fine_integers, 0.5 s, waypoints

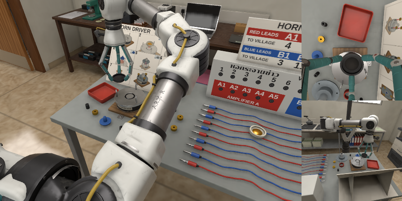R 638 25 957, -1 0 -100, 80 -61 -1, 53, tips 0 -32 199, 29 16 199, -28 16 199. Base. Camera 0 -333 1385, 75 25 -61, 32 -95 0
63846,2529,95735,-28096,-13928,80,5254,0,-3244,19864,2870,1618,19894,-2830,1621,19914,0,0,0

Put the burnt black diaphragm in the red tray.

66104,10384,93782,-28152,-13958,7,3773,0,-2364,19696,1471,1017,19594,-1478,901,19623,-5,-15,0
